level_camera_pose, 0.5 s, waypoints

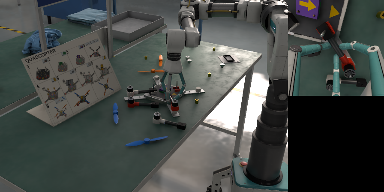R 117 779 1359, -3 100 -1, 65 1 -76, 23, tips 0 -19 199, 13 8 197, -17 11 200. Base. Camera 817, 0 49 87, 100 0 0
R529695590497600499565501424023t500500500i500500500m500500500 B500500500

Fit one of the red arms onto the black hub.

R529695590497600499565501424025t500499500i501501500m499501500
